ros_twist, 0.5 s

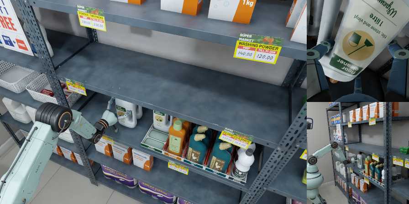R 738 10 142, 99 -12 1, 12 99 0, 123, tips 0 -67 145, 61 35 146, -61 36 147. Base. Camera -35 -557 1071, 66 30 -69, 42 -91 0

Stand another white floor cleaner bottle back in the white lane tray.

twist: {linear: {x: 0.000, y: 0.000, z: 0.000}, angular: {x: 0.00, y: 0.00, z: 0.00}}
gripper: {position: 0.087}
thumb: {thumb_x: 0.000, thumb_y: 0.043, thumb_z: 0.001}
index: {index_x: -0.038, index_y: -0.023, index_z: 0.001}
middle: {middle_x: 0.028, middle_y: -0.017, middle_z: -0.001}
cmd_vel: {linear: {x: 0.000, y: 0.000}, angular: {z: 0.000}}
